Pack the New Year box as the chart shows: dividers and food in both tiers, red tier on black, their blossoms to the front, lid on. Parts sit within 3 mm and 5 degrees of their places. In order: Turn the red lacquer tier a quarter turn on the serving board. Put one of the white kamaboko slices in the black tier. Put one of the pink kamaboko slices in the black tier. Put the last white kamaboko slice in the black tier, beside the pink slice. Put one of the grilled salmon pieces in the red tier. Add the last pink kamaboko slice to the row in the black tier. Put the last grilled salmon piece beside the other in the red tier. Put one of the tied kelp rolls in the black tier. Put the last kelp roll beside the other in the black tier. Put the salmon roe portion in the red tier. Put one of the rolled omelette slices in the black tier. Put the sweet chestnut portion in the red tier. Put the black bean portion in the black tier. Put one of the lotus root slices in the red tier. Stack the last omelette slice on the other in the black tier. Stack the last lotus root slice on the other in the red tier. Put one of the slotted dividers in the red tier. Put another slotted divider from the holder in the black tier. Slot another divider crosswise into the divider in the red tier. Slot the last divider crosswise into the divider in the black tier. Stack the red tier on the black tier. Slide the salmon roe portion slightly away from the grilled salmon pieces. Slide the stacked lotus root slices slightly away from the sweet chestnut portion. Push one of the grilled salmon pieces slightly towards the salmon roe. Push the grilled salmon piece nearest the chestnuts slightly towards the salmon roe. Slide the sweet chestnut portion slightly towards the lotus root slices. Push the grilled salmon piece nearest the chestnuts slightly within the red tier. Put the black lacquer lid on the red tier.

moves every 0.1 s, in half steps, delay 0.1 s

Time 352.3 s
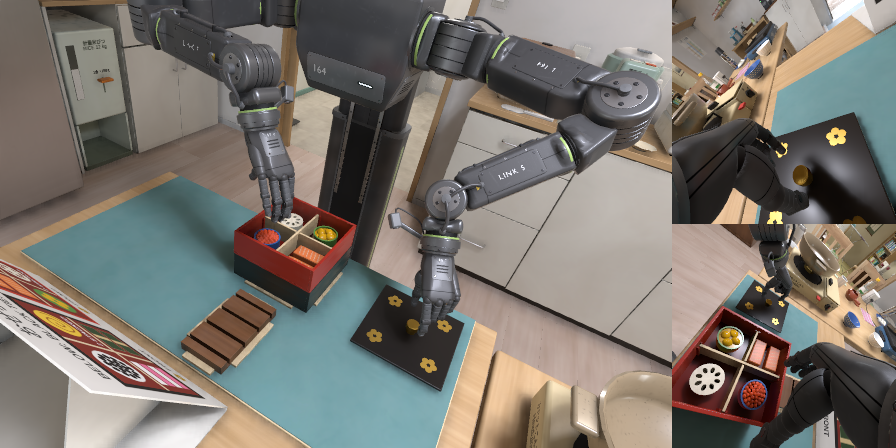C536 R482594396487598513564518425081t513490603i518589604m504589605r490590602l476587586e418545459 L559627363500600500498500600034t512493605i513428606m505464562r491466555l482467550e619539400

R352508620482536482500
R359516614481534484500
R387520595486528488500
R417518570488520492500
R452514541
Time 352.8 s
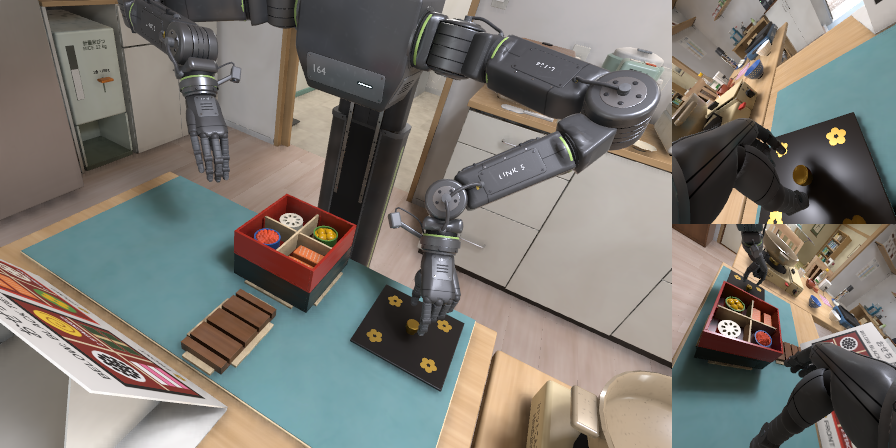C536 R457596417499600501547501412081t513490603i518589604m504589605r490590602l476587586e401549497 L559627363500600500498500600034t512493605i513428606m505464562r491466555l482467550e619539400

R477508520498506499500
hold
hold
hold
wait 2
R502500501
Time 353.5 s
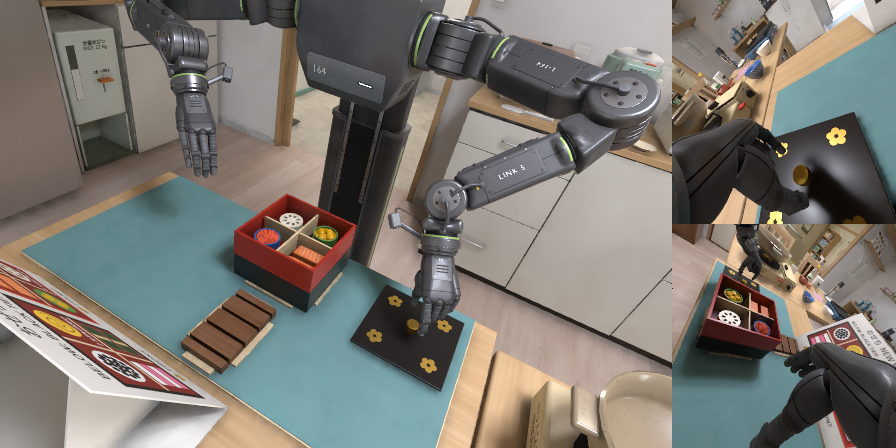C536 R454598419500600500544500410081t513490603i518589604m504589605r490590602l476587586e401549501 L559627363500600500498500600034t512493605i513428606m505464562r491466555l482467550e619539400

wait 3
L499500502t500499500i500502500
L499502502t500494500i500504500e501510503
L499504502t500492500i500504500
L501506503t500497500i500504500
L499510502t500497500i500505500
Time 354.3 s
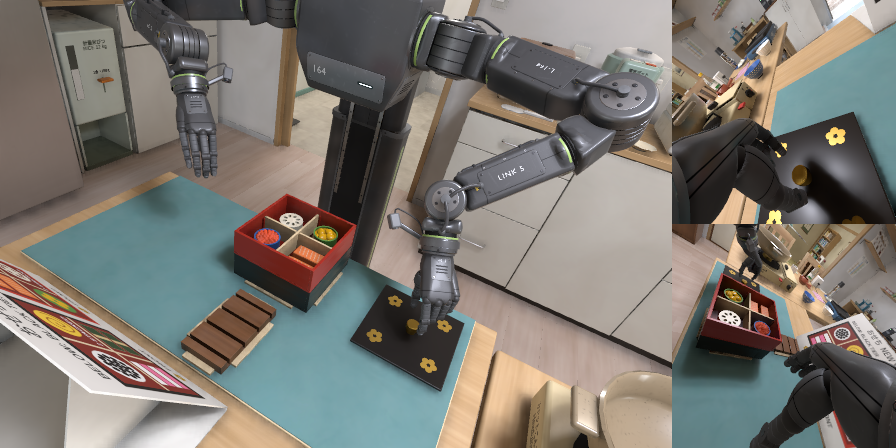C536 R454598419500600500544500410081t513490603i518589604m504589605r490590602l476587586e401549501 L559628363500600500498500600026t512487605i513432606m505464562r491466555l482467550e619540400

L499518502t500497500i500505500e495516497
L499526502t500496499e493524496
L501532503t500498500e495526497
L501528503499500502500e496520498
L501520503e496514498
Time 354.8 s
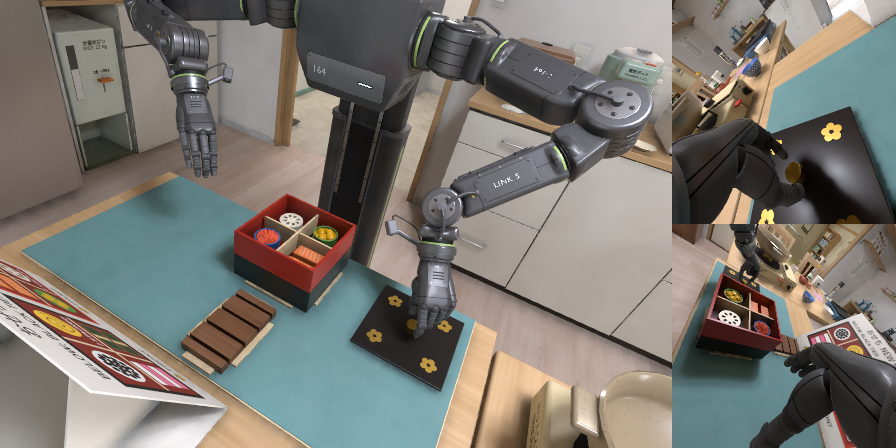C536 R454598419500600500544500410081t513490603i518589604m504589605r490590602l476587586e401549501 L559632363500600500498500600020t513484605i513437606m505464562r491466555l482467550e618544399

Le498508499
hold
L499500502
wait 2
Lt500494500i500506500
hold
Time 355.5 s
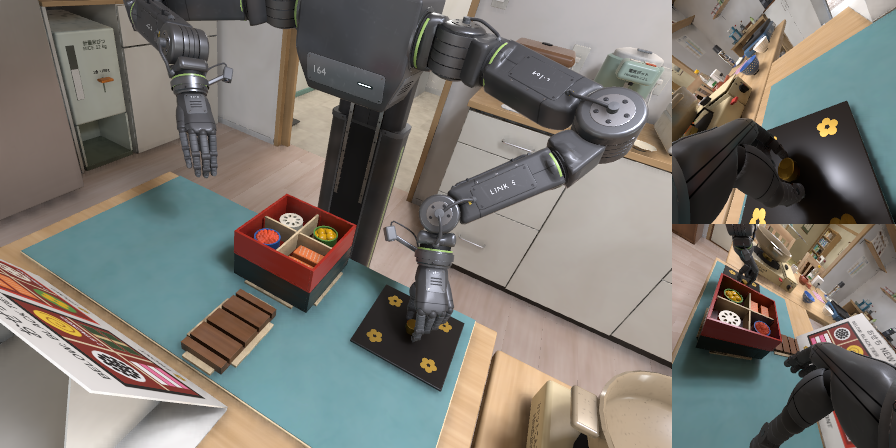C536 R454598419500600500544500410081t513490603i518589604m504589605r490590602l476587586e401550501 L559634363500600500498500600021t513484605i513437606m505464562r491466555l482467550e618545399

Lt500494500i500506500
Lt500494500i500506500
Lt500495500i500506500
Lt500498499i500503499
Lt500494498i501507498
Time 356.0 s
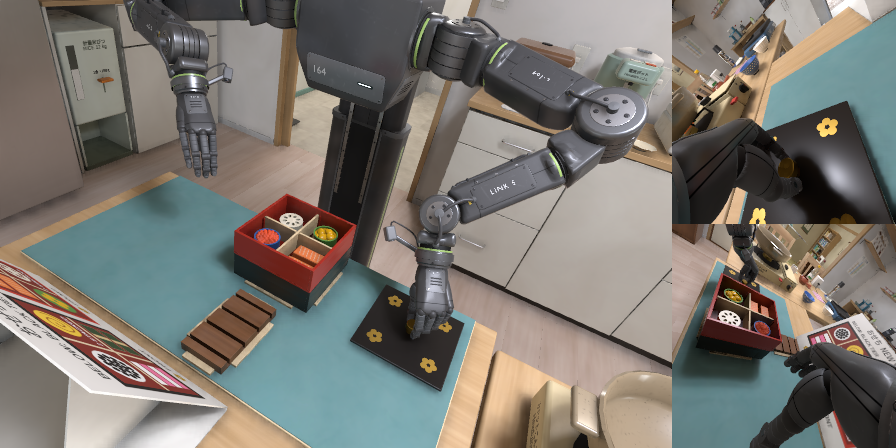C536 R454598419500600500544500410081t513490603i518589604m504589605r490590602l476587586e401550501 L559634363500600500498500600011t513477605i512444606m505464562r491466555l482467550e618545399

Lt501489496i502511496m500500498r500500498l500500498
Lt501487496i502513496m500500497
Lr500500497
L499496502m500500497l501500498
L499492502m500500497r500500498
L499484502r500500498l501500498e507506508
L502472501e515502514
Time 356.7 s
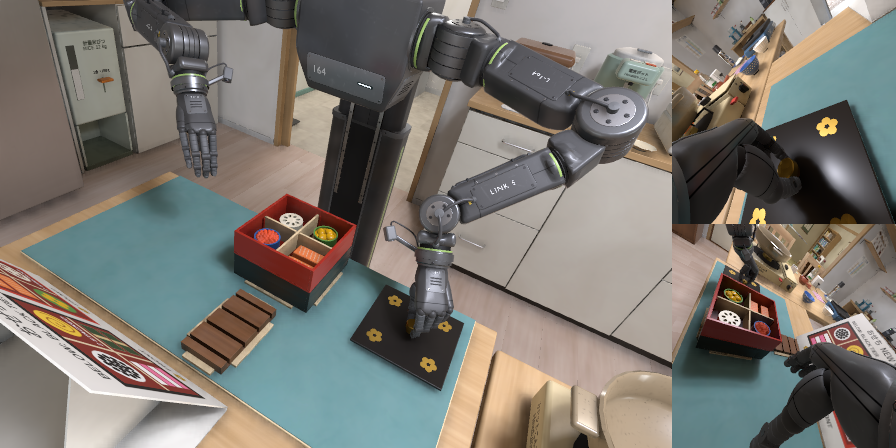C536 R454598419500600500544500410081t513490603i518589604m504589605r490590602l476587586e401550501 L558634363500600500498500600009t513476604i513445605m506463557r492466551l483467546e618545400

L501454503m500500497r500500498l500500498
L495428504
L477406515
L449392530t501489497m500499498r500499498l500499499
L420390547e468476470
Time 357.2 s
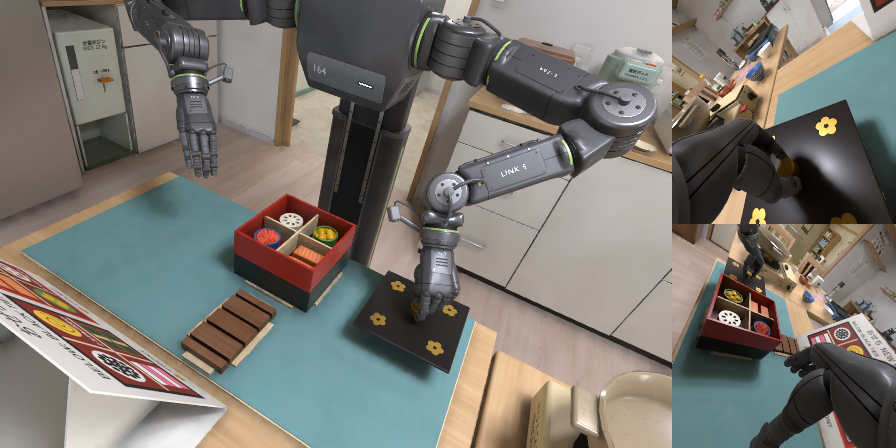C536 R454598419500600500544500410081t513490603i518589604m504589605r490590602l476587586e401549501 L556620365500600500497500600009t513476604i513445605m506463554r492466549l482466544e622542403

L396396559e437464443
R499500502e501500498 L382408568e392424421
Re501498498 L373428573r500499499l500499499e344386410
L373450574e304368418
L372470576e284380440
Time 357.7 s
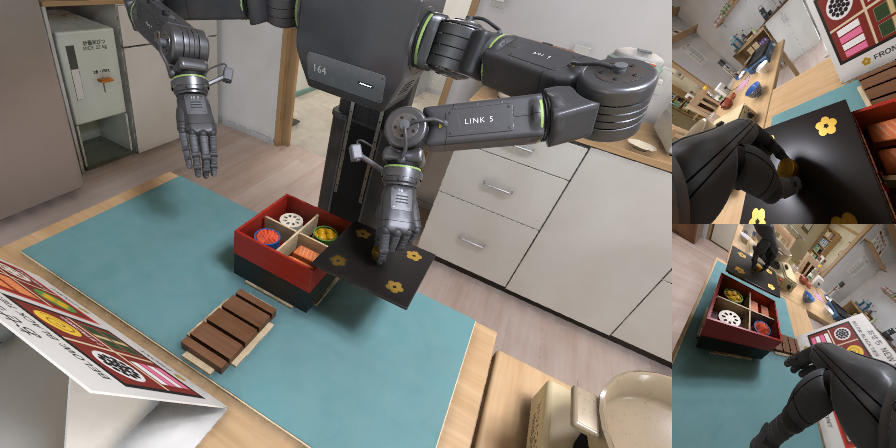C536 R454598419500600500544500410081t513490603i518589604m504589605r490590602l476587586e401549501 L532603377499600500498500600009t513476604i513445605m506462553r492465547l482465543e600528389

L371488578e278410465
L371504578e278434491
L381516572e294450512
L406518558e334462526
L434516541e383474528
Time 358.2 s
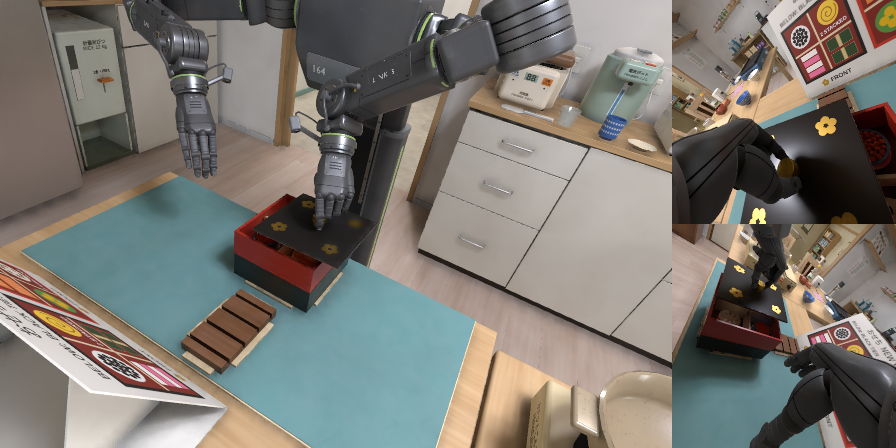C536 R454598419500600500544500410081t513490603i518589604m504589605r490590602l476587586e401549501 L507604392500600499498501600009t513476604i513445605m506462553r492465547l482465543e557513386

L466508523e436484519
hold
L498498504
hold
hold
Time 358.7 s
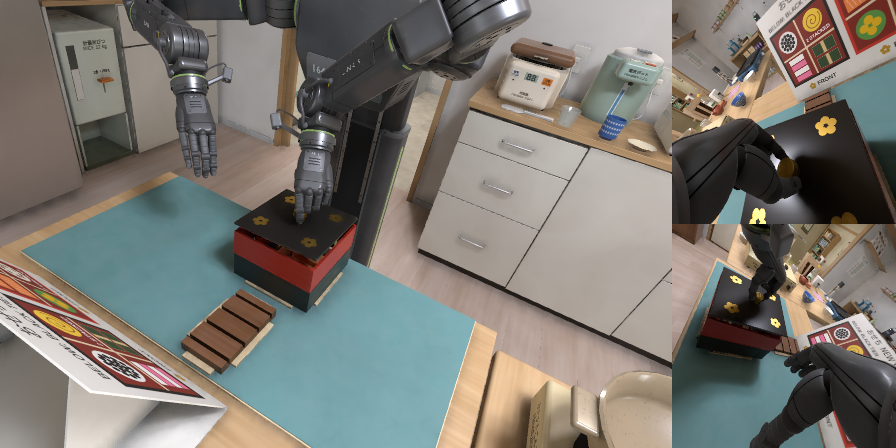C536 R454598419500600500544500410081t513490603i518589604m504589605r490590602l476587586e401549501 L503605395500600500498500600009t513476604i513445605m506462553r492465547l482465543e549511389

L501504503
L503508504500502500500
L504512502
L504510502
L504510502
L504510502
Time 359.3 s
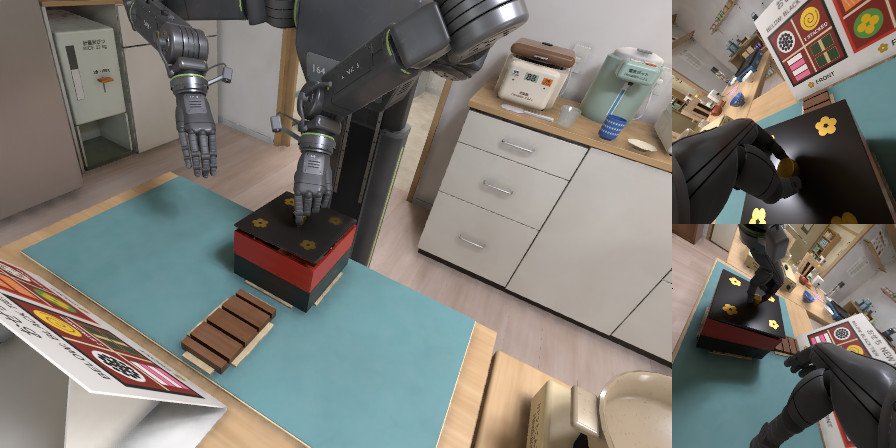C536 R454598419500600500544500410081t513490603i518589604m504589605r490590602l476587586e401549501 L503607395500600500498500600009t513476604i513445605m506462553r492465547l482465543e549513388

L502508501
L503508499
hold
hold
L502500501
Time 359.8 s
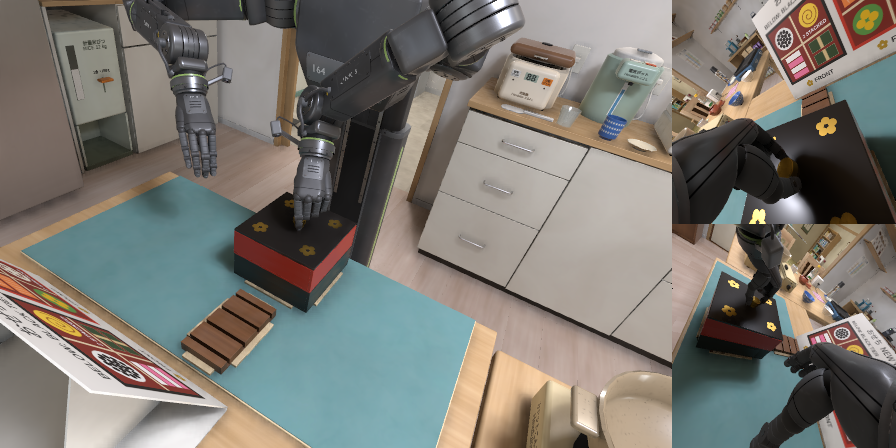C536 R454598419500600500544500410081t513490603i518589604m504589605r490590602l476587586e401549501 L503609395500600500498500600009t513476604i513445605m506462553r492465547l482465543e548514388

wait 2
L502500501t500494499i501506499
Lt500501500i500499500
hold
Lt500502500i500498500
Lt500502500i500498500
Lt500503500i500497500
Lt500506500i500493500m500501504r500500502l500502502
Lt500507500i500493500m500501506r500501503l500501502
Lt500506500i500493500m500501506r500503504l500502505
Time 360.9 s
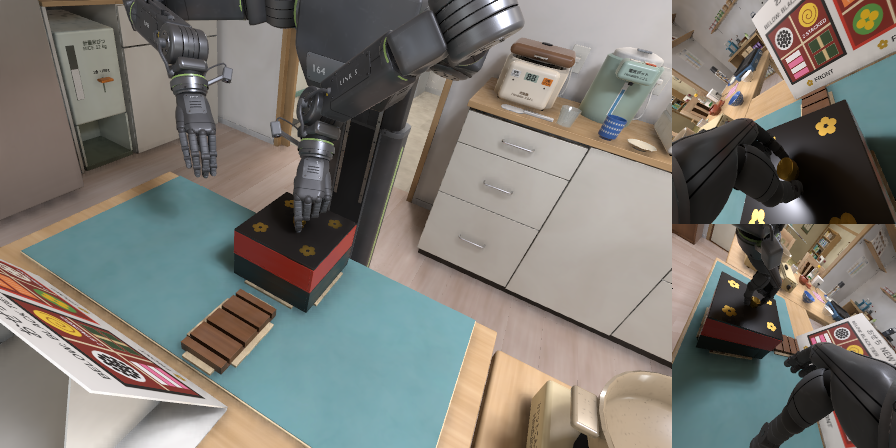C536 R454598419500600500544500410081t513490603i518589604m504589605r490590602l476587586e401549501 L503609395500600500498500600019t513483604i513438605m506463556r492465549l482466544e548514388

Lt500502500m500500505r500501505l500500503
L502496501m500500504l500500502
L502492501t500497500r500499504l501501503
L504480502t500493499i500506499r500500502l501501502
L504468500t501488498i501511499m500500498r500500498l501500500e509468509
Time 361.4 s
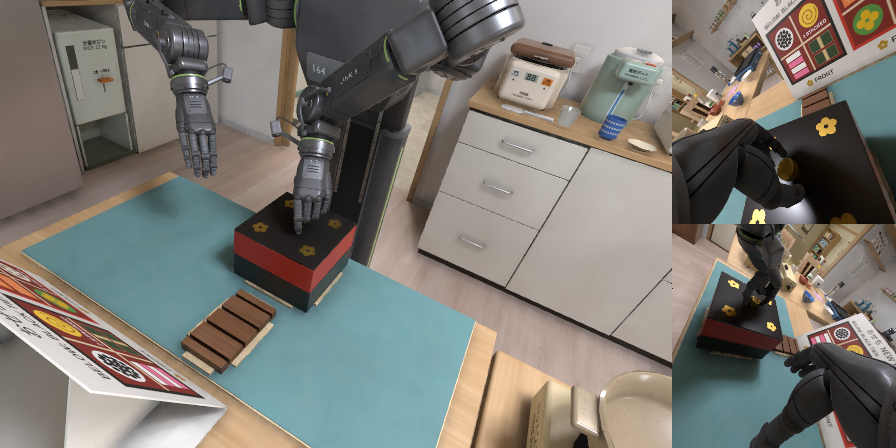C536 R454598419500600500544500410081t513490603i518589604m504589605r490590602l476587586e401549501 L503608395500600500498500600020t513483604i513435605m506464562r492466555l482467549e549514388

L513456496t500501500i500500501m500500501r500500501l500500501e512444520
L524444488i500498501e529432522
L542434479r500500502e560430519
L563426469e596436515
L578430461e624454512
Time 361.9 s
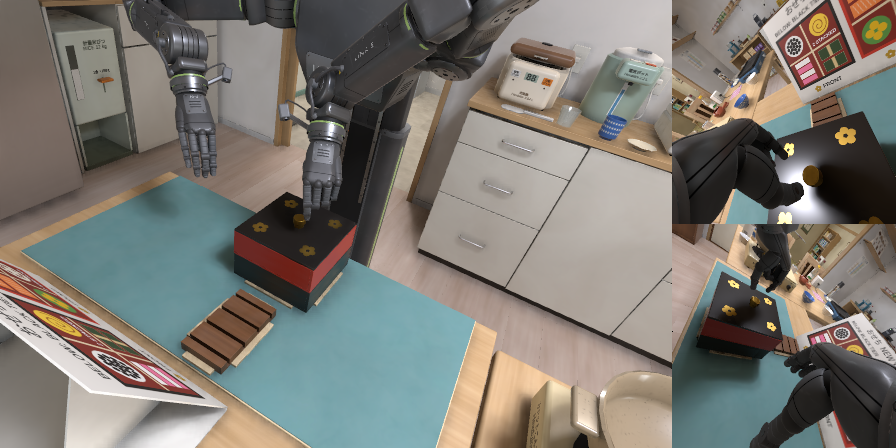C536 R454598419500600500544500410081t513490603i518589604m504589605r490590602l476587586e401549501 L508597392500600500499500600020t512483604i513438606m506464563r492466556l482467550e557501391

L583436459e635470513
L575450462
L557464471
L536480482
L518490491
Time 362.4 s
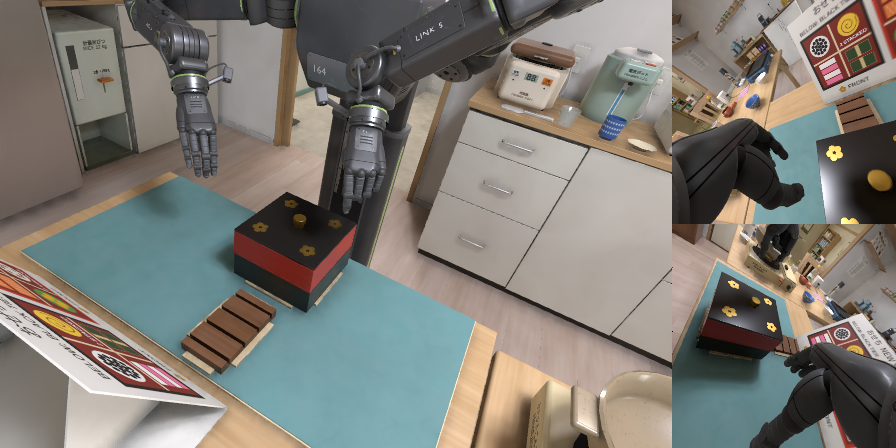C536 R454598419500600500544500410081t513490603i518589604m504589605r490590602l476587586e401549501 L522587385499600500499500600020t512484604i513438606m506464563r492466556l482467550e580497394

hold
hold
hold
hold
hold
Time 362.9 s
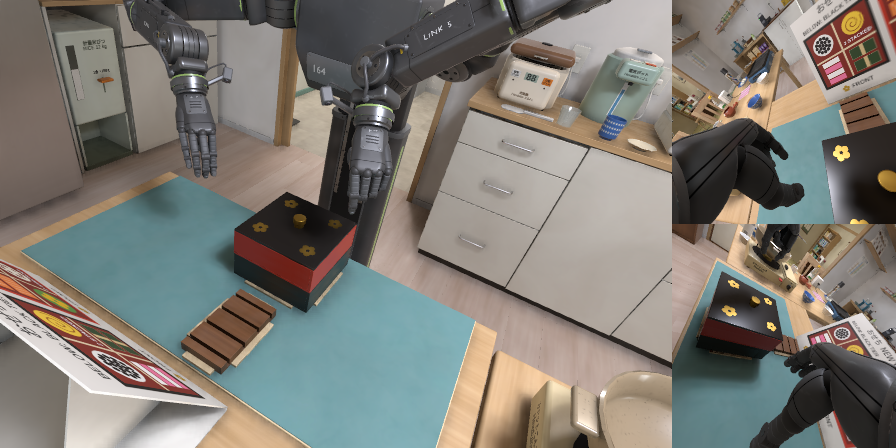C536 R454598419500600500544500410081t513490603i518589604m504589605r490590602l476587586e401549501 L522587384500600500499500600020t512484604i513438606m506464563r492466556l482467550e581497394

hold
hold
hold
hold
hold
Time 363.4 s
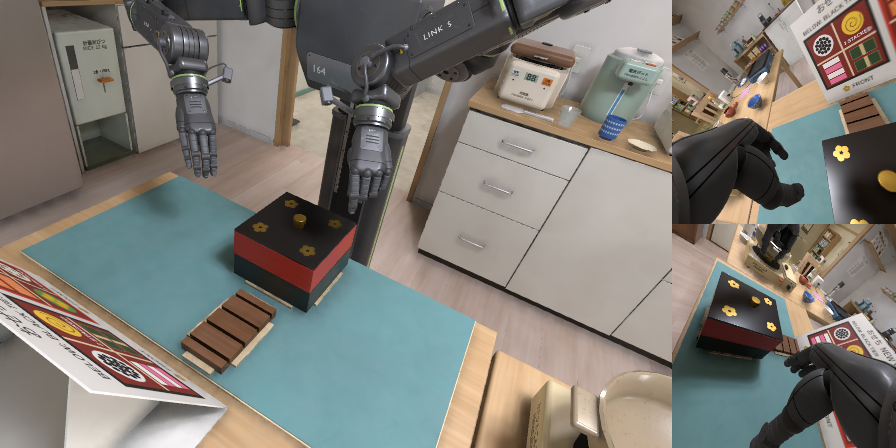C536 R454598419500600500544500410081t513490603i518589604m504589605r490590602l476587586e401549501 L522587384500600500498500600020t512484604i513438606m506464563r492466556l482467550e581497394

done
